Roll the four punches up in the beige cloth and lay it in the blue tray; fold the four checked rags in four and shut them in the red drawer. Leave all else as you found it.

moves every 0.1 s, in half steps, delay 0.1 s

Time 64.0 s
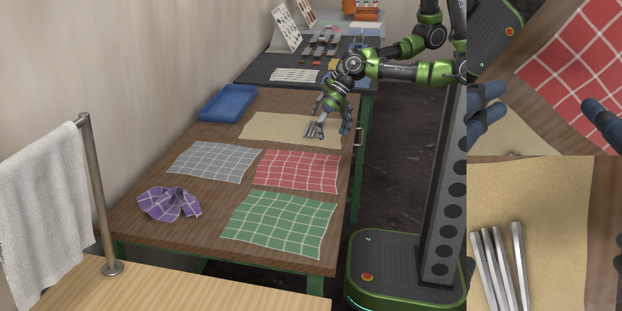C527 R596672683500600500595500470126t500425645i512574646m488573647e692600706 L582661609500600500408500460069t500543645i512457647m488457647e675595578

R512500505t500512500i500489500m500488500 L512510536500518500500t500488500i500512500m500512500
R516500506t500511499i500490499m500489499 L518516555500530500500
R521500507t500511500i500489500m500489500 L523520568500538500500t500491498i500507499m500507499
R523500508500498500500t500512500i500489500m500488500 L528522577500542500500t500497500i500503500m500503500
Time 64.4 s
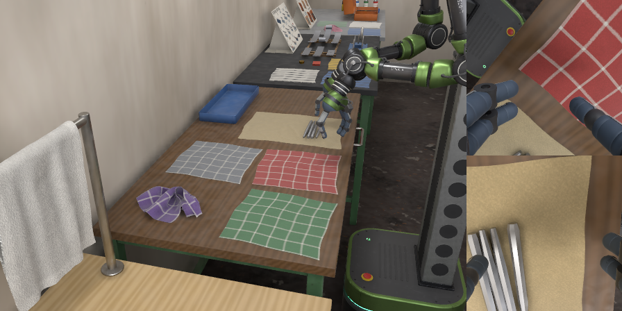C527 R598672683500600500595500470100t500441645i512558647m488557647e694599707 L584662614500600500405500469045t500531645i512469647m488469647e672595574

R523498508t500512500i500488500m500488500 L529522579500544500500t500493499i500506499m500506499
R523498508t500512500i500488500m500488500 L529524581502544499500t500483495i500514497m500514497
R523498508t500512500i500488500m500488500 L529524581502544499500t500497500i500502500m500502500
R523500508t500512500i500488500m500488500 L529524581502544499500t500504501i500498501m500498501
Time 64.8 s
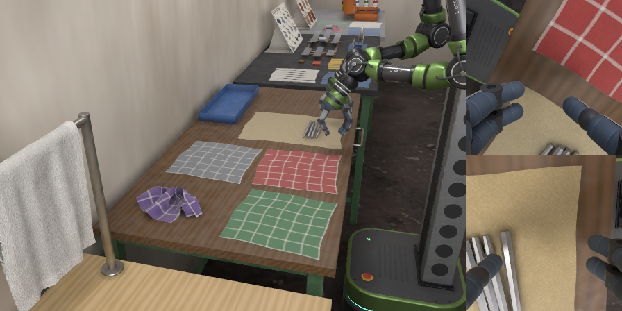C527 R601672685500600500596500471075t500453645i512546647m488545647e697599708 L587666625500600499401500489030t500523644i512476646m488476646e669596571

R523500508t500512500i500488500m500488500 L527524582502544499500t500510503
R523500508500498500500t500512500i500488500m500488500 L527524582502544499500
R521500507t500502500i500499500m500499500 L528522575502540499500
R519500507t500506499i500495499m500495499 L522518564502534499500
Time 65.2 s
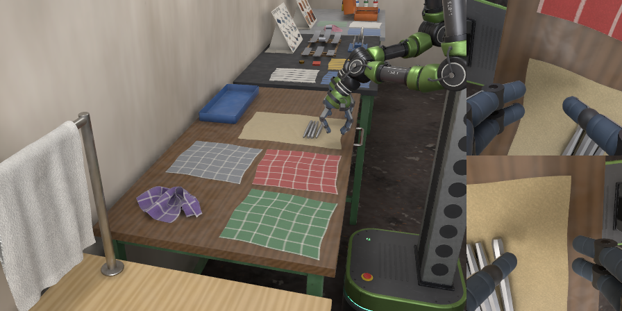C527 R604672686500600500596500471048t500467646i512533647m488532647e700598709 L591669637500600499401500512035t500527645i512474647m488474647e662597570

R514500504t500501500i500499500m500499500 L517512545502524499500
Rt500507499i500494499m500494499 L511508526
R504498501t500502500i500498500m500498500 L506504513500508500500
Rt500503500i500498500m500498500
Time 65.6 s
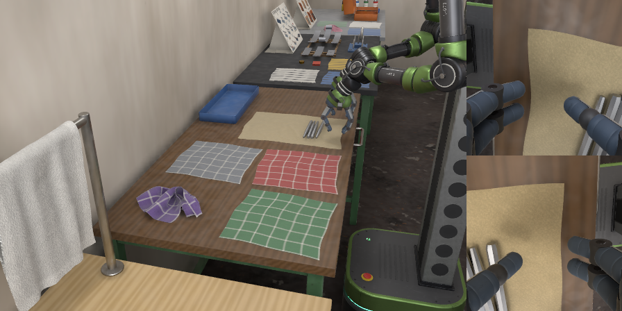C527 R606672687500600500596500472040t500471645i512529646m488528646e702597710 L594672645500600500404500527036t500527645i512474647m488474647e658598571

Rt500507498i500494499m500494499
Rt500501500i500499500m500499500
Rt500498501i500499501
Ri500501501m500502501
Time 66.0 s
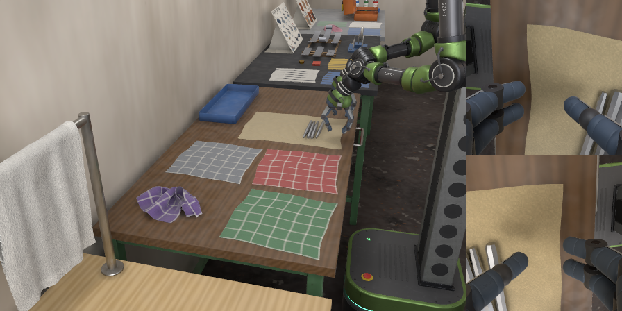C527 R606672687500600500596500472030t500477644i512525646m488524646e702597710 L594672646500600500404500529036t500527645i512474647m488474647e658598571

hold
Rt500499500 L499498498
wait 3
R500504500t500503500i500497500m500497500 L499504498t500497500i500503500m500503500
R498510501t500504499i500497499m500497499 L498510501t500494499i500504499m500504499
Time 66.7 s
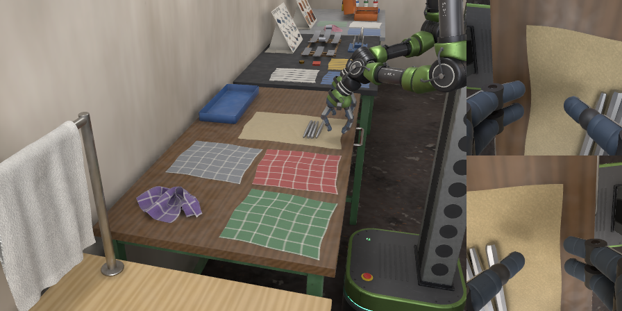C527 R606672687500600500596500472036t500473646i512526647m488526647e702597710 L594672646500600500404500528036t500527645i512474647m488474647e658598571

R498518501t500503500i500497500m500497500 L496516501t500497500i500503500m500503500
R496522501t500504499i500496499m500497499 L494522502t500493498i500506499m500506499
R496526501t500499500i500501500m500501500 L494526502t500501500i500499500m500499500
R494528502t500499500i500500501m500500501 L492528502t500501501i500499501m500499501
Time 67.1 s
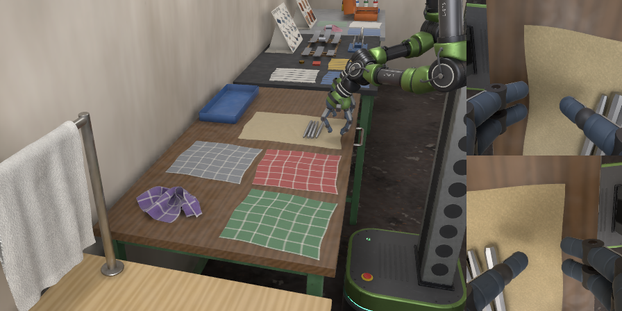C527 R606675687500600500596500472028t500477645i512522646m488523646e701597709 L593674646500600500404500528025t500521644i512479646m488479646e658598573

R496530501i500501501m500501501 L492528502i500498501m500498501
R496528501 L492528502
R496524501 L494524502
R496518501 L496520501
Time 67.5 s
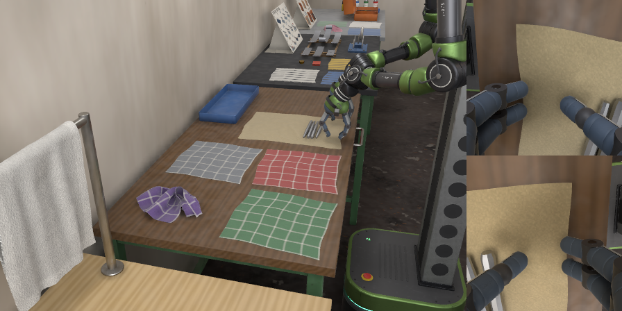C527 R605679687500600500596500472031t500476645i512523647m488524647e700598708 L592678646500600500404500528029t500524646i512477647m488477647e657599574

R498512501
hold
L500502500
hold
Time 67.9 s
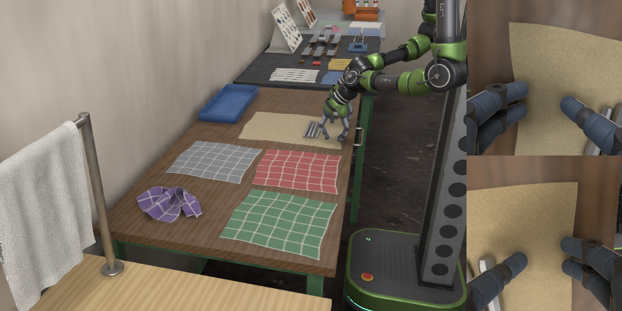C527 R605681687500600500596500472031t500476645i512523647m488524647e699598708 L592681647500600500404500529029t500524646i512477647m488477647e656599575

hold
R502504499 L500504500
R500506500 L502506499
R500506500 L502506499
hold
